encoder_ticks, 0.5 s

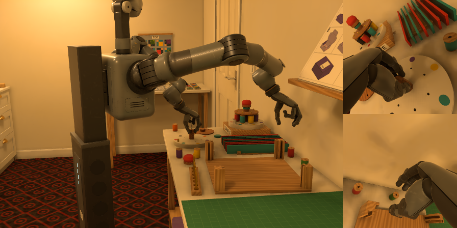R joints 97 66 -104 81 -108 67 -93, 658 -296 184, 0 0 -100, 70 -71 0, 44, tips 16 17 124, 26 77 125, 6 77 125, -13 40 67. L joints 96 74 -117 127 -141 42 -92, 452 157 69, -1 0 -100, -98 22 1, 17, tips 23 -31 123, 25 -62 123, 6 -65 124, -14 -43 57. Torso joints 663. Base. Camera -426 -1402 560, 43 88 -22, 90 -44 -2
3148,2797,864,2972,821,2810,993,44,16,17,124,26,77,125,6,77,125,-13,40,67,3145,2885,712,3488,442,2527,1005,17,23,-31,123,25,-62,123,6,-65,124,-14,-43,57,663,0,0,2048

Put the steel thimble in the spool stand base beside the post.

3148,2797,864,2971,821,2810,992,44,17,16,124,27,77,125,6,78,125,-13,40,66,3282,2963,682,3528,603,2525,885,33,18,-22,123,26,-72,124,6,-71,124,-14,-41,62,663,0,0,2048
